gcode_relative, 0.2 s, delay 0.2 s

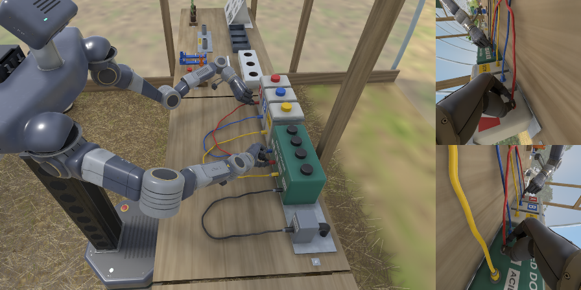R 673 -38 57, 82 8 -57, -9 100 1, 0, tips 18 38 124, 16 56 126, 6 45 63, -10 41 57, -21 41 51. L 672 344 56, 81 -6 -58, 8 100 0, 0, tips 17 -38 124, 17 -55 126, 6 -44 64, -10 -41 57, -22 -41 52. Base. Camera 448 -692 845, 4 69 -72, 100 -5 0

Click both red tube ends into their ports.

T1 G91 G1 X1.1 Y-0.4 Z0.2
T2 G91 G1 X0.4 Y0.3 Z-0.4
